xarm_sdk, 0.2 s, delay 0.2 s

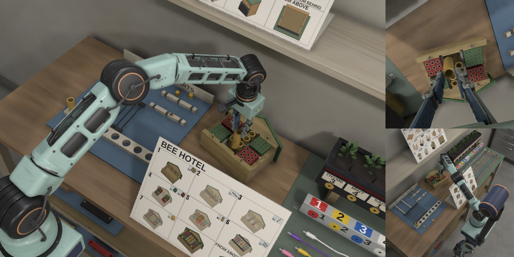R 664 -262 191, 13 -3 -99, 22 97 0, 26. Base. Camera -168 -488 1201, 57 27 -78, 53 -84 9
arm.set_servo_cartesian([664.3, -261.6, 190.9, 179.9, 7.6, 167.0])
arm.set_gripper_position(161)
base.move(0.0, 0.0, 0.0)

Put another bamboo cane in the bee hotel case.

arm.set_servo_cartesian([664.3, -262.0, 175.0, 179.9, 7.6, 167.1])
arm.set_gripper_position(99)
base.move(0.0, -0.2, 0.0)
